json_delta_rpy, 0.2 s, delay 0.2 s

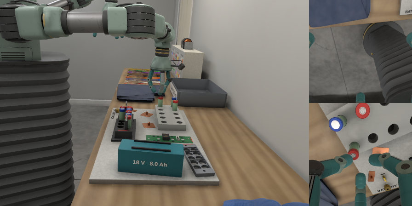R 561 -201 119, -1 0 -100, -98 -19 1, 30, tips 0 -23 147, 20 12 147, -19 11 147. L 441 104 330, 0 0 -100, 0 -100 0, 142, tips 0 82 147, 71 -41 147, -71 -41 147. Base. Camera 60 -1074 379, 46 83 -30, 88 -47 6

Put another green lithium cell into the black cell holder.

{"right": {"position": {"x": -0.5, "y": 0.0, "z": -0.2}, "rotation": {"roll": -0.1, "pitch": -0.2, "yaw": -0.5}}, "left": {"position": {"x": -0.5, "y": -0.4, "z": 0.2}}}
